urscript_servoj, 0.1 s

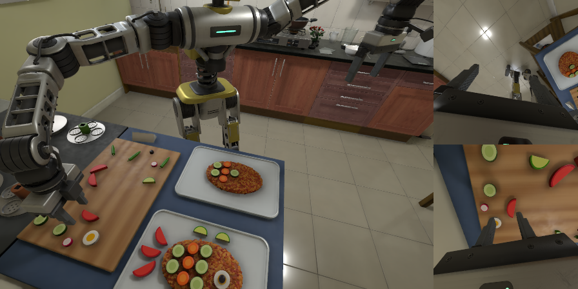R joints 71 76 -85 70 -89 76 -68, 411 -558 882, 0 0 -100, -88 47 0, 45. L joints -32 132 35 95 124 -83 27, 439 322 1122, 0 0 -100, 0 -100 0, 110. Torso joints 435. Base. Camera 776 -356 1357, -65 34 -68, 42 90 5
servoj([1.2436, 1.3305, -1.4882, 1.2197, -1.5577, 1.3235, -1.1943]) # right
rq_move(151) # right
servoj([-0.5622, 2.3066, 0.6083, 1.6535, 2.1698, -1.4443, 0.4636]) # left
rq_move(0) # left
set_torso([0.435])
set_base([0.000, 0.000, 0.0000])

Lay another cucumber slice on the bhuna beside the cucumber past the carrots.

servoj([1.2688, 1.2867, -1.5484, 1.0145, -1.5001, 1.2977, -1.3628]) # right
servoj([-0.5624, 2.3074, 0.6085, 1.6524, 2.1703, -1.4450, 0.4633]) # left
set_base([0.000, 0.000, 0.0002])
